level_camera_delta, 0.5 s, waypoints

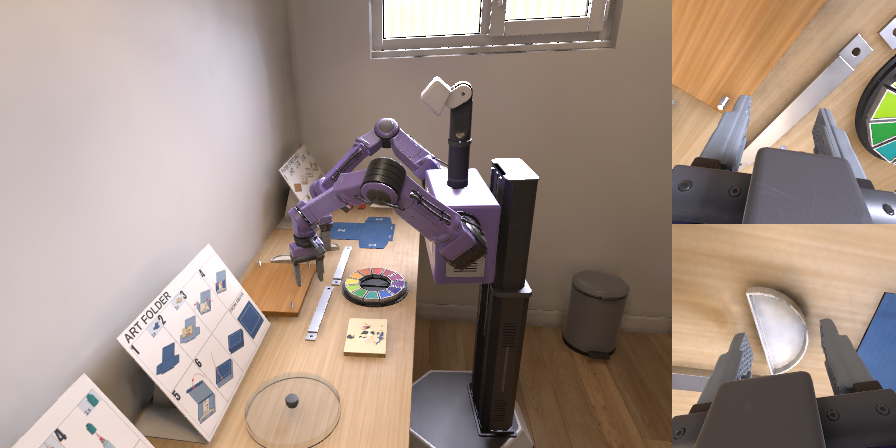R -83 782 1598, 0 100 0, -16 0 99, 65. L -122 724 1224, 0 100 1, 94 0 33, 60. Base. Camera 816, -2 41 91, 100 6 0

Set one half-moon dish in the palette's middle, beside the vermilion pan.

R500508500501499500500 L500501501499499500500 B500500500
